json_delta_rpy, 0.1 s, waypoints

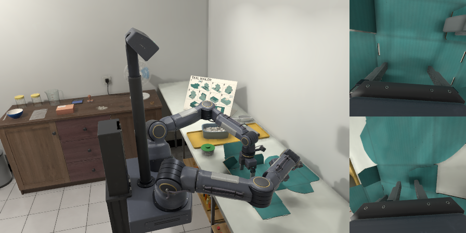R 619 -63 33, 1 50 -87, -2 -87 -50, 35. L 518 21 15, 0 0 -100, -2 -100 0, 110. Base. Camera -96 -1046 935, 19 88 -43, 97 -23 -4

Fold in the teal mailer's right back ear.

{"right": {"position": {"x": 2.8, "y": -31.5, "z": 50.0}, "rotation": {"roll": 0.1, "pitch": 0.0, "yaw": 0.0}}, "left": {"position": {"x": -2.2, "y": 0.7, "z": -12.1}, "rotation": {"roll": 0.1, "pitch": 0.3, "yaw": -0.5}}, "base": {"forward": 0.0, "left": 0.2, "turn_left": 0.0}}
